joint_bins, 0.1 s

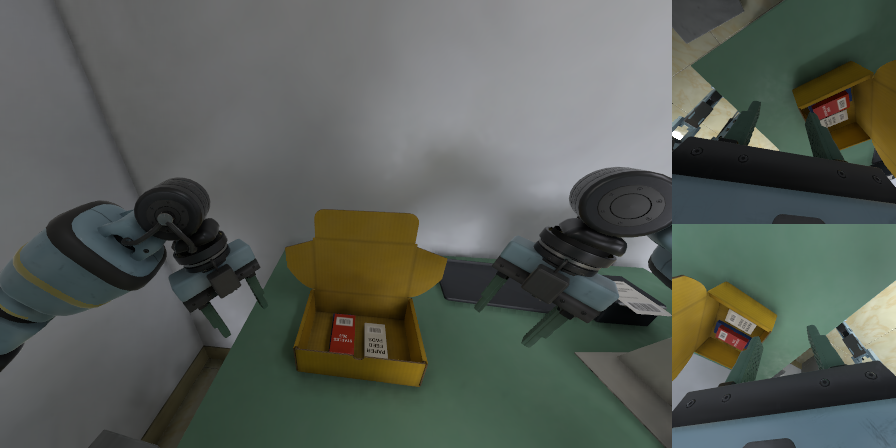R joints 120 54 -74 109 105 -94 100, 471 -226 205, 0 24 -97, -67 -72 -18, 59. L joints 99 47 -52 114 -86 104 -66, 457 199 178, 2 -24 -97, 76 -63 17, 60. Torso joints 405. Base. Camera 204 10 499, 88 10 -47, 11 -99 0

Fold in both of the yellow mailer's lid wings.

128 124 127 114 130 130 144 109 133 123 128 108 133 127 132 140 128 128 128 128
